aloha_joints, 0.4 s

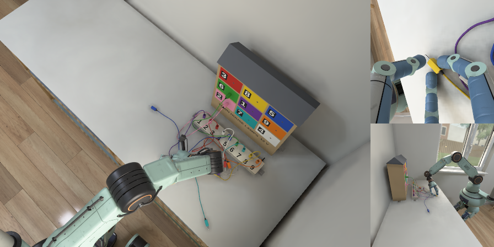R joints 22 40 86 -144 -79 -151, 442 -53 18, -22 65 -73, 24 -68 -69, 20, tips 0 -19 147, 15 8 146, -16 8 147. Torso joints 166. Base. Camera 191 -310 1284, 32 21 -92, 58 -82 1
[0.389, 0.693, 1.503, -2.518, -1.387, -2.628, 0.14, 0.000, -0.019, 0.147, 0.015, 0.008, 0.146, -0.016, 0.008, 0.147, 0.166, 0.000, 0.000, 0.000]

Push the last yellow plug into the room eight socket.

[0.387, 0.701, 1.499, -2.521, -1.384, -2.632, 0.15, 0.000, -0.014, 0.147, 0.013, 0.010, 0.148, -0.013, 0.011, 0.148, 0.166, 0.000, 0.000, 0.000]
